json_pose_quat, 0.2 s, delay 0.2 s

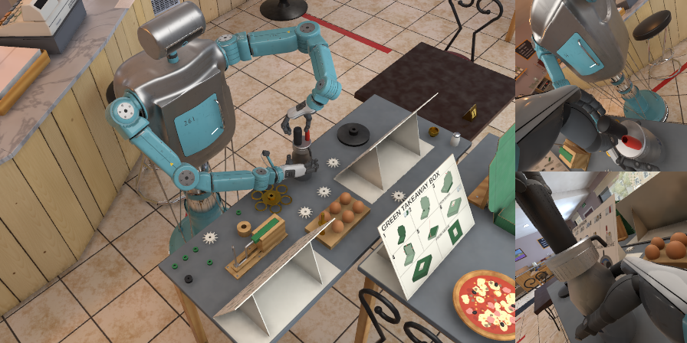R 400 258 86, -39 85 -35, 91 42 1, 96, tips 15 -10 124, 21 100 126, 4 103 125. L 394 240 256, 0 0 -100, 70 72 0, 45, tips 16 -17 124, 21 -77 126, 4 -78 125. Base. Camera 1312 -735 1486, -52 43 -73, 70 71 -7
{"right": {"position": [0.400, 0.258, 0.086], "rotation": [0.480, -0.439, -0.693, -0.311], "gripper": 0.096, "thumb": [0.015, -0.010, 0.124], "index": [0.021, 0.100, 0.126], "middle": [0.004, 0.103, 0.125]}, "left": {"position": [0.394, 0.240, 0.256], "rotation": [0.002, 0.377, 0.926, -0.001], "gripper": 0.045, "thumb": [0.016, -0.017, 0.124], "index": [0.021, -0.077, 0.126], "middle": [0.004, -0.078, 0.125]}, "base": [0.000, 0.000, 0.000]}

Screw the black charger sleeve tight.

{"right": {"position": [0.404, 0.249, 0.090], "thumb": [0.016, -0.010, 0.124], "index": [0.021, 0.104, 0.125], "middle": [0.004, 0.102, 0.125]}, "left": {"position": [0.394, 0.240, 0.267], "gripper": 0.043, "middle": [0.004, -0.076, 0.125]}}
